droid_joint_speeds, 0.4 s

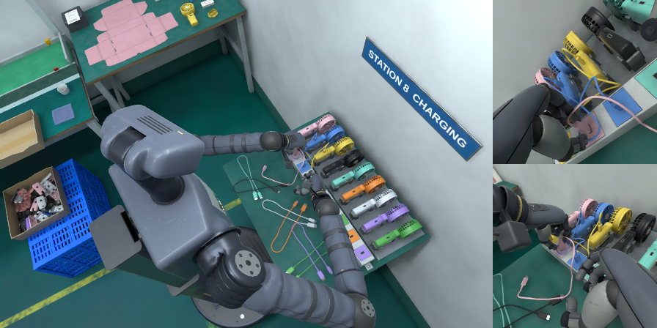R joints 45 42 -82 104 63 -25 52, 422 -1 108, -35 63 -70, 92 38 -12, 14, tips 18 26 107, 18 68 108, 7 43 74, -10 40 66, -21 39 60. L joints 15 21 -38 103 -2 -74 31, 513 137 67, 4 16 -99, -99 14 -1, 11, tips 15 -29 124, 15 -65 125, 6 -44 75, -10 -40 66, -21 -39 60. Torso joints 814. Base. Camera 118 -368 1224, 15 44 -88, 82 -55 -14

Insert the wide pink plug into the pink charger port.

[0.00, 0.00, 0.00, 0.00, 0.00, 0.00, 0.00, 0.85, 0.000, 0.000, 0.000, 0.000, 0.000, 0.000, 0.000, 0.000, 0.000, 0.000, 0.000, 0.000, 0.000, 0.000, 0.000, -0.01, 0.03, 0.12, -0.02, 0.24, 0.09, -0.01, 0.99, 0.000, -0.008, 0.000, 0.000, 0.010, 0.000, 0.000, 0.000, 0.000, 0.000, 0.000, 0.000, 0.000, 0.000, 0.000, 0.000, 0.000, 0.000, 0.000]
